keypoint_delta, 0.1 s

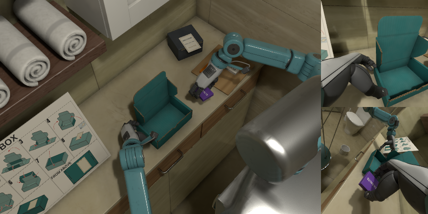R 117 1053 734, -8 99 12, -81 1 -59, 45, tips 15 15 124, 21 76 125, 4 75 126. L -105 1080 579, 44 78 44, 73 -3 -68, 70, tips 17 -4 124, 24 -88 125, 4 -90 125. Base. Camera 2010, -3 84 54, 100 4 0

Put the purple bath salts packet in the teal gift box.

R464500463493500487511499511t500511499i500496499m500494499 L504513502497502499503504493t498498500i497498500m500500500
